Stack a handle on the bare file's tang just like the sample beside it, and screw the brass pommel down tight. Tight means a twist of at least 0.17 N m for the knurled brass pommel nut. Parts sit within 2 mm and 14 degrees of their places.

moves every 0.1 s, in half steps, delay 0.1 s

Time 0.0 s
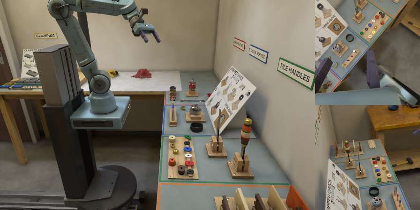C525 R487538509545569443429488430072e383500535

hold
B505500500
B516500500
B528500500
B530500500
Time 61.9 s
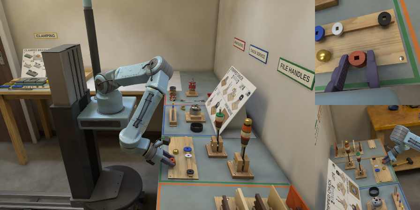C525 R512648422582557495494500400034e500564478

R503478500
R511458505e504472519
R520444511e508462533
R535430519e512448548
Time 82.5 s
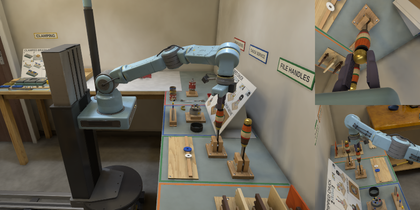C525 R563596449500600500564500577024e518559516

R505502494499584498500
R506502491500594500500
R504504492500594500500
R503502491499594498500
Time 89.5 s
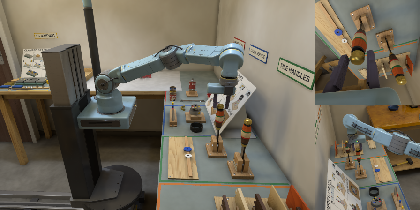C525 R565596446500600500599500488036e515557509

R496500512501408502500
R492500510501410502500
R491498508501418502500
R492500506500432500480e509502516
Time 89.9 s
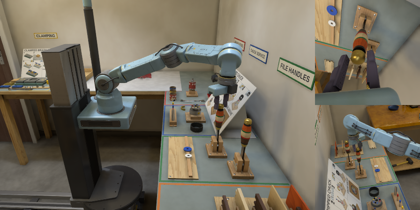C525 R564596448500600500585500553036e516556513

R494500502500454500500
hold
hold
R500500500
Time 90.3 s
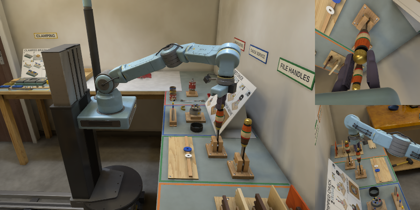C525 R563596449500600500567500574024e517556515

hold
R500500500500506500500
R502500499500526500500
R505500497499548498500
R505500494499570498500
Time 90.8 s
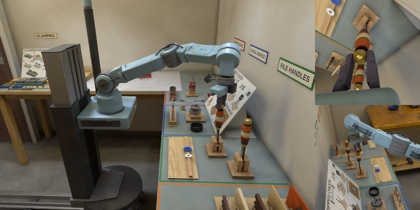C525 R563596448500600500573500568024e517556515

R504500492499586498500
R503500491499594498500
R503500491499594498500
R500500490499596498500
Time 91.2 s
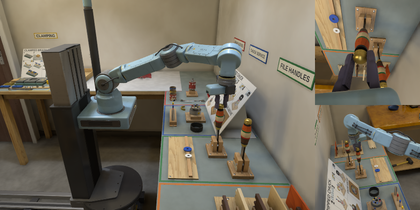C525 R564596447500600500599500514024e516556512

R499500491499598498500
R498500490499596498500
R496500491499598498500
R494500492499600498500
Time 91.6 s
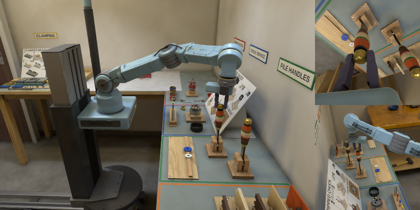C525 R563596445500600500584500445024e515556510

R493500493499602498500
R492500496498604497500e503498505
R491500497496604498500e505500514
R492500499497604500500
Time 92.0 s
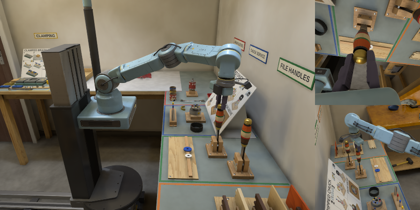C525 R561596444500600500522500403024e515555509

R490502500499606498500
R490502502498608497500
R492500506497606500500
R492500506497602500500
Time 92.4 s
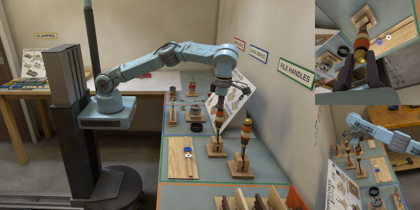C525 R559596444500600500438500422024e515553513

R495500506497602500500
R496500508499602498500
R499500508499602498500
R500500510497600500500e506500513
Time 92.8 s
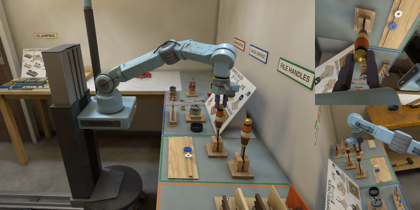C525 R558597446500600500403500477024e515552515

R501500509497598500500e506504513
R503500508499598498500
R506500508499598498500
R507500507497596500500
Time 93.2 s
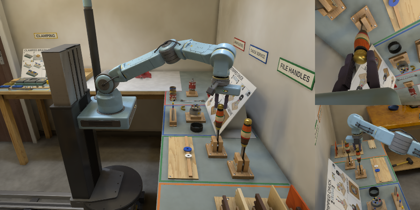C525 R558597448500600500413500549024e515552517

R508500504497594500500
R508500504499594498500
R509500503499590498500
R508500501499578498500
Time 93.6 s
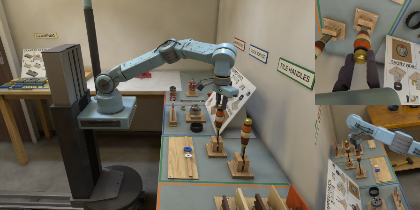C525 R560597449500600500466500594024e515551518

R507500500500560500500
R504500499500534500500
hold
R500500500
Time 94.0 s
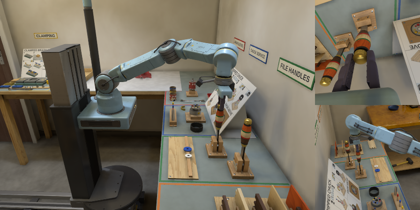C525 R561597450500600500510500599024e515551517

R500500500500500500500
hold
hold
R500500500500500500512
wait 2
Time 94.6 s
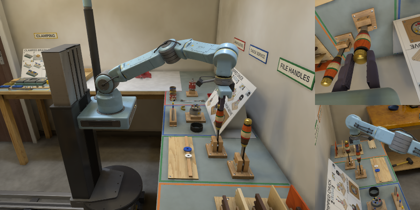C525 R561597450500600500511500599027e515551517

hold
R500500500500496500500
R497500502500476500500
R495498503500454500500e504502512
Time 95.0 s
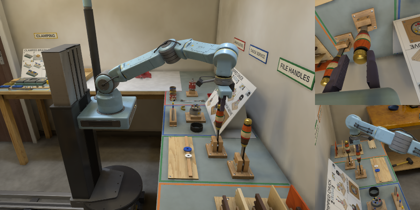C525 R561597450500600500510500600036e515551517

R491498504500432500500
R488500501501416502500
R486498498501410502500
R488500494500408500500
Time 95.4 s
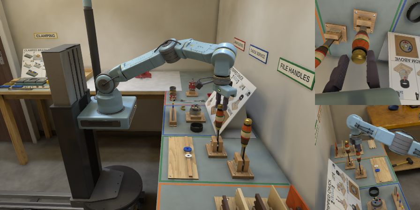C525 R559596450500600500455500589036e515551519

R492500491500408500500
R492500489501404502500
R493500486501404502500e500506490
R495500486501404502500e502510489
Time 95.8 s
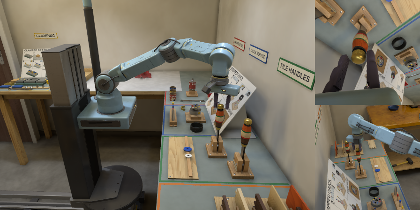C525 R557596448500600500411500547036e515550518

R498502487501400502500e501508487
R501500484503398500500e497506482
R504500485503398500500
R507500485503396500500
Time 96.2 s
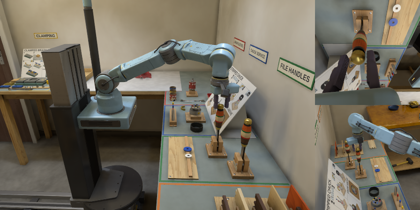C525 R557596445500600500406500465036e515552514

R509500489501396502500
R513500491500394500500
R514502493503392500500
R517502496503392500500
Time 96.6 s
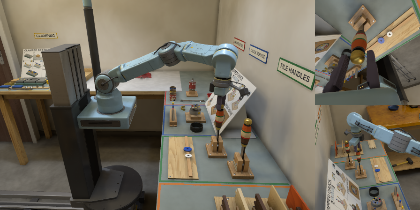C525 R559596443500600499451500413036e515553511

R515500497501392502500
R517500503501392502500e501514492
R513500505501396502500e504514495
R513502508501398502500
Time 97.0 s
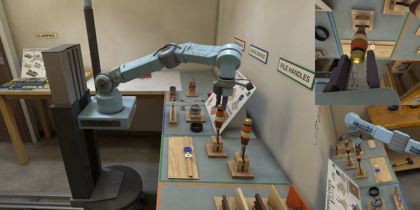C525 R562596442500600500529500404036e514556507

R511500509503400500500
R511500512503402500500
R506500513500404500500
R503500515500404500500
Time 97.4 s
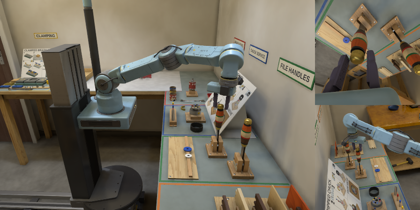C525 R565596444500600500587500450036e515557507

R502500513501408502500
R499500513501408502500
R496500512501408502500
R492498513501410502500e509500523
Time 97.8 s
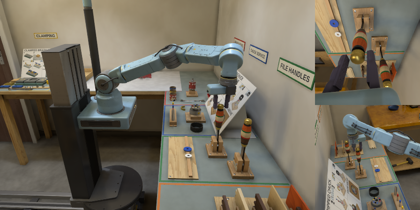C525 R565597447500600500598500519036e516556511

R490500507500420500500
R493500505500438500480
R496500501500464500500
R496500498500486500500
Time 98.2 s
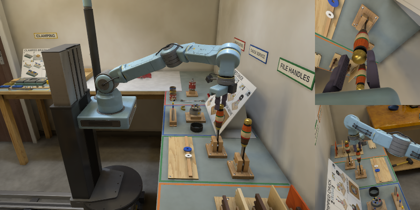C525 R564596449500600500572500570033e517556515

hold
hold
R502500499500524500500
R502500496500550500500
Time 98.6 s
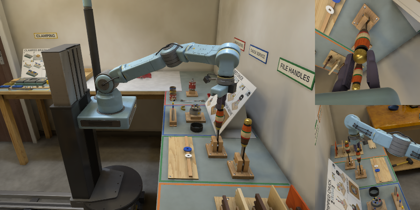C525 R563596449500600500567500574024e517556516

R504500495500570500500
R504500492500586500500
R503500491499592498500
R500500490497596500500
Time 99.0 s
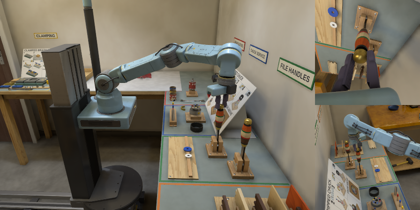C525 R564596447500600500594500533024e516556513

R500500490497596500500
R498500490499596498500
R496500491499596498500
R494500492499598498500
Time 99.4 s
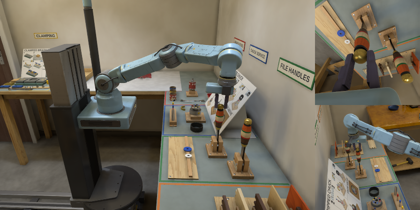C525 R564596445500600500593500463024e515556510

R494502492499600498500e500504497
R493502493499602498500e500504503
R491502494499604498500
R491500497496606498500
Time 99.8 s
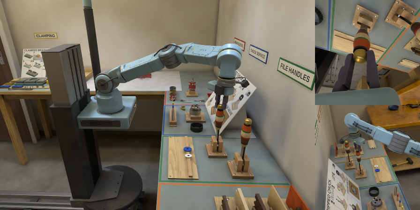C525 R562596444500600500543501410024e515556509

R489500498497604500500
R490500500497606500500
R490500502499606498500
R491500504497606500500
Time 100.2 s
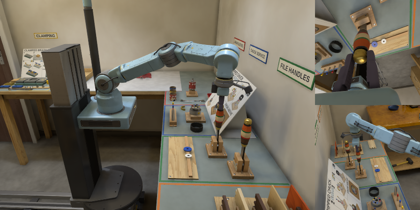C525 R560596444500600500466500406024e515554511

R492500506497604500500
R493500507497604500500
R496500508497604500500e505500518
R499500508497600500500
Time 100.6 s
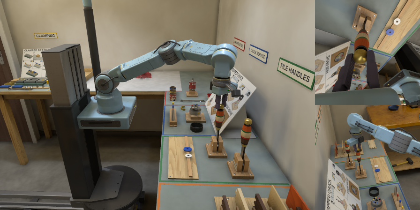C525 R558596445500600500410500457024e515552514

R499500508497600500500
R501500509499598498500
R503500508499598498500
R505500507497598500500
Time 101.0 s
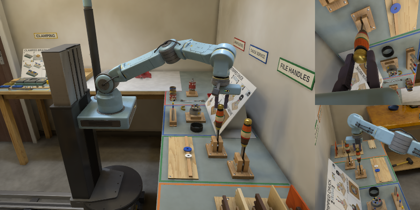C525 R558597448500600500405500530024e515551517

R505500507497596500500
R506500505499596498500
R508500504499594498500
R508500501498592501500e502510499
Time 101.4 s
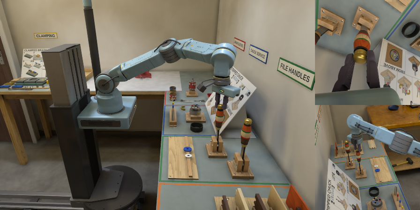C525 R560597449500600500449500586024e515551518

R507500500498580501500
R504500499500562500500
R503500500499536498500
R500500500
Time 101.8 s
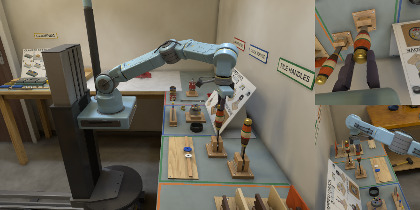C525 R561597450500600500505500600024e515552517

hold
hold
R500500500500500500512
hold
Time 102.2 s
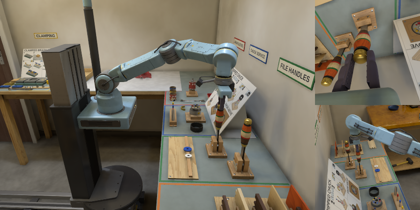C525 R561597450501600500511500599024e515552517

hold
hold
R498500501498488501500
R495500503501466502500
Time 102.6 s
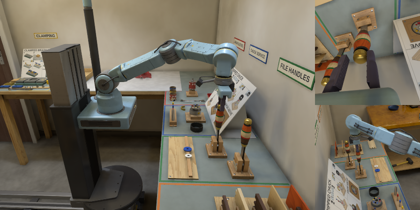C525 R561597450501600500510500599036e515552517

R492500503501444502500
R488500501500424500500
R488498501500412500500
R488498496501410502500e501500504
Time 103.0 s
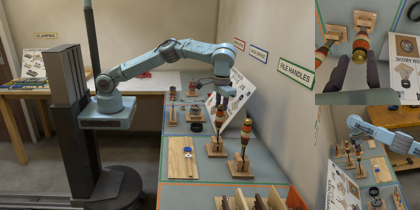C525 R559597450500600500464500593036e516551519

R490500492501408502500e502504499
R492502491501406502500e500504497
R492500489501406502500e500502493
R493500486503404500500e498502487
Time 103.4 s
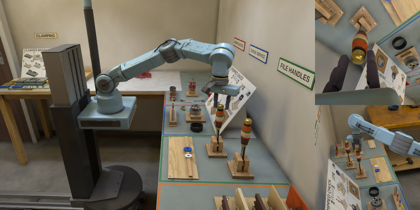C525 R557597449500600500412500548036e516551519

R497500485503402500500
R499500484500400500500
R502500486500398500500
R505500487501396502500
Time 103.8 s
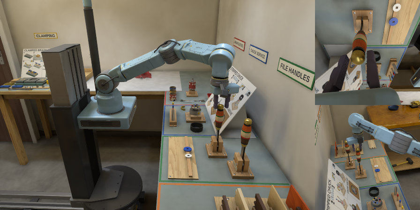C525 R557597445500600499403500476036e515552516

R507502485501396502500
R512502489503394500500
R513500491503394500500e500514478
R514500493501392502500
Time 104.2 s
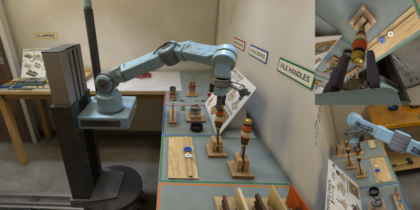C525 R559596442500600500458500409036e515554510

R516502499501392502500
R516500501501392502500
R516500501501394502500
R515500507503396500500
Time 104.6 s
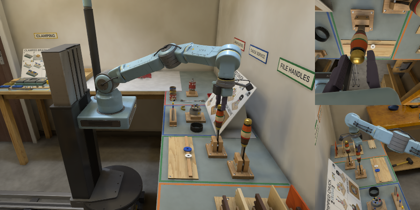C525 R562597442500600499527500404036e514555508

R511500509503400500500
R510500510501402502500
R508502511501404502500
R506502513501404502500e506506513
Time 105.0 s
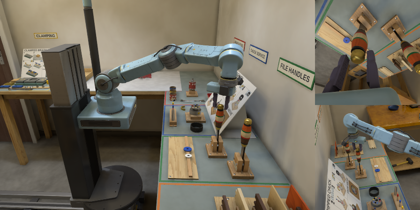C525 R564597444500600500586500449036e515556508

R503500515500406500500e511504519
R500500514500408500500e508498521
R496498512501408502500e505498518
R494498512501408502500
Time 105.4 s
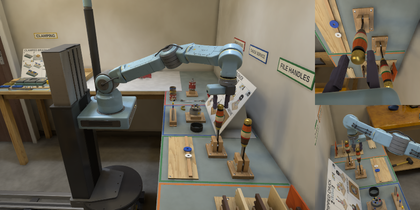C525 R565597447500600500599500517036e516557511

R492500510501414502500
R492500506500428500500
R492500503500446500480
R496500501500472500500
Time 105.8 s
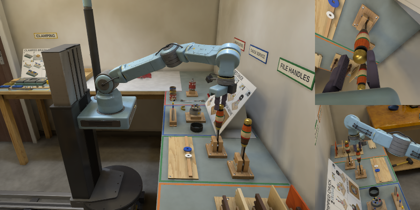C525 R563597449500600500572500569036e517556515

hold
hold
hold
hold
R502500496500524500500
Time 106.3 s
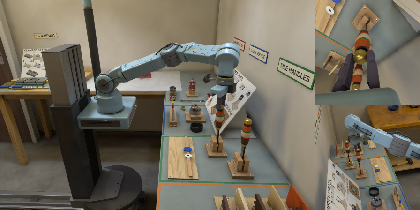C525 R563597449500600500567500574024e517556516

R504500495500550500500
R504500492500572500500
R506500491499586498500
R505500489499592498500
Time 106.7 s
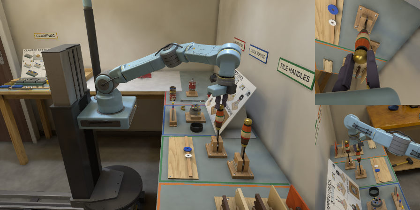C525 R564597448500600500594500533024e516556513

R502500489499594498500
R501500487499598498500
R499500488497598500500
R498500490497598500500
